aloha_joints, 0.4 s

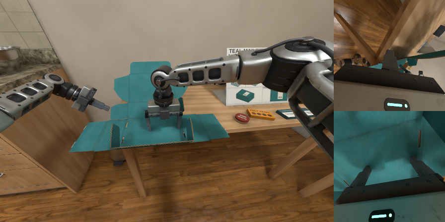R joints 106 17 -109 88 -74 77 -113, 461 -40 795, 0 0 -100, -1 -100 0, 109. L joints 81 35 -74 39 124 -84 20, 608 229 810, 8 -73 -68, 30 -63 72, 0. Torso joints 232. Base. Head -7 36. Camera 125 -10 1120, 80 -10 -59, -12 -99 0
[1.412, 0.609, -1.294, 0.683, 2.165, -1.458, 0.354, 0.00, 1.854, 0.295, -1.895, 1.531, -1.287, 1.349, -1.971, 0.99, 0.232, 0.000, 0.000, 0.000, -0.122, 0.632]

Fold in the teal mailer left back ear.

[1.414, 0.716, -1.339, 1.014, 2.160, -1.296, 0.563, 0.00, 1.839, 0.292, -1.906, 1.528, -1.295, 1.338, -1.971, 1.00, 0.231, 0.000, 0.000, 0.000, -0.119, 0.631]
